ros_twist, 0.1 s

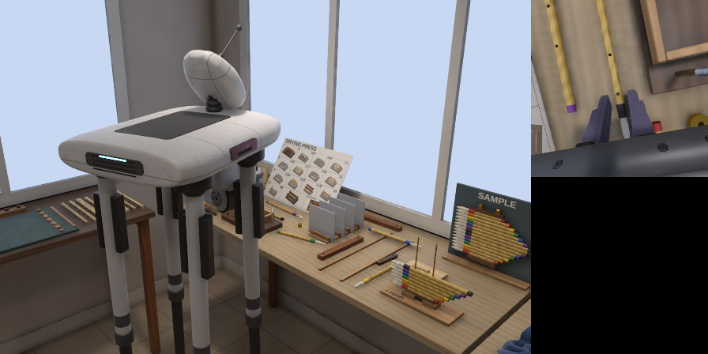R 730 187 837, -11 -32 -94, -94 34 -1, 22. Base. Camera -1072 -856 1665, 83 45 -33, 48 -88 -1

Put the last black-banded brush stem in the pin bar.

twist: {linear: {x: 0.012, y: 0.001, z: -0.037}, angular: {x: -0.01, y: 0.00, z: -0.05}}
gripper: {position: 0.022}
cmd_vel: {linear: {x: 0.000, y: 0.000}, angular: {z: 0.00}}
